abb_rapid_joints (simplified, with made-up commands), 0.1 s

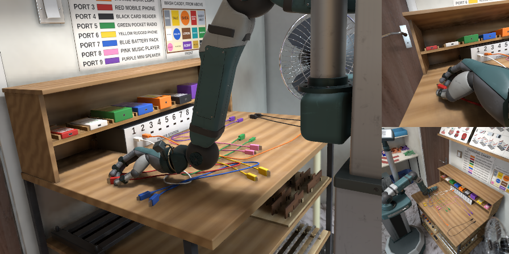R joints -102 72 93 -60 57, -121 662 796, -64 56 -53, 51 82 26, 17, tips 16 32 124, 24 63 126, 6 64 125. Torso joints 645. Base. Camera -622 10 1117, 75 61 -25, 61 -79 -8
MoveAbsJ [-102.3,72.1,92.9,-59.6,57.1], v10, fine, tool0;
g_MoveTo 17.1;
Set_thumb [16.2,31.6,124.4];
Set_index [23.9,63.0,125.6];
Set_middle [6.5,64.3,125.0];
Set_torso [645.4];
Set_base [0.0,0.0,0.0];

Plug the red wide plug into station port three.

MoveAbsJ [-102.3,72.3,92.7,-59.5,57.1], v20, fine, tool0;
g_MoveTo 9.4;
Set_thumb [15.2,35.4,124.4];
Set_index [23.9,57.1,125.6];
Set_middle [6.4,59.9,125.1];
Set_base [-0.2,0.0,0.0];
